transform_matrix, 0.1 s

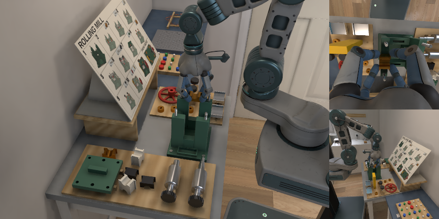R 416 -18 159, -12 3 -99, 52 86 -4, 39, tips 0 -27 157, 32 0 157, 0 31 157, -30 0 157. Base. Camera 156 875 849, 30 -71 -63, -92 -39 0
matrix: -0.848 0.516 -0.121 0.416 0.517 0.855 0.027 -0.018 0.117 -0.039 -0.992 0.159; gripper: 0.039; thumb: 0.000 -0.027 0.157; index: 0.032 0.000 0.157; middle: 0.000 0.031 0.157; ring: -0.030 0.000 0.157
base: 0.000 0.000 0.000

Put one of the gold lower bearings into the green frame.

matrix: -0.849 0.517 -0.114 0.416 0.518 0.855 0.021 -0.017 0.109 -0.041 -0.993 0.144; gripper: 0.025; thumb: 0.000 -0.021 0.154; index: 0.020 -0.001 0.152; middle: -0.003 0.020 0.153; ring: -0.019 -0.001 0.153
base: 0.000 0.000 -0.001
